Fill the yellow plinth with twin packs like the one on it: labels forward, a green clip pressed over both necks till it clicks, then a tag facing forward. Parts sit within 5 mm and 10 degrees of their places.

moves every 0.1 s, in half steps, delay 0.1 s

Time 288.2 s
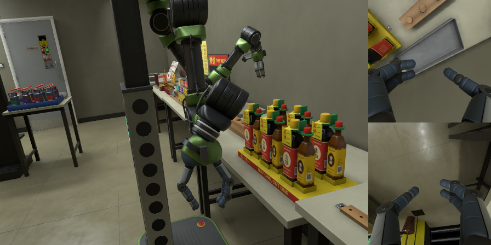C516 R503580378503598479599499510041t500470645i512529647m488529646e507558470 L600545599521598499539492592051t500535632i512467632m488466633e518549589

done
